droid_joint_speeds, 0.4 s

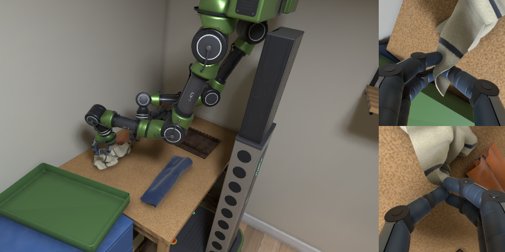R joints -43 18 73 25 -87 71, 465 157 127, 35 1 -94, 80 -53 29, 0, tips 0 -1 144, 12 10 146, -12 10 147. L joints 21 8 87 11 -113 5, 514 345 129, 39 0 -92, -83 -44 -35, 0, tips 0 2 145, 12 -8 144, -12 -7 148. Torso joints 793. Base. Camera -272 1025 939, 37 -77 -52, -86 -50 13

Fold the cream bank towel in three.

[0.00, 0.01, -0.06, 0.00, 0.04, -0.02, 1.00, 0.000, 0.000, 0.000, 0.000, 0.000, 0.000, 0.000, 0.000, 0.000, 0.00, 0.00, -0.05, -0.01, 0.05, -0.01, 1.00, 0.000, 0.000, 0.000, 0.000, 0.000, 0.000, 0.000, 0.000, 0.000, 0.089, 0.000, 0.000, 0.000]
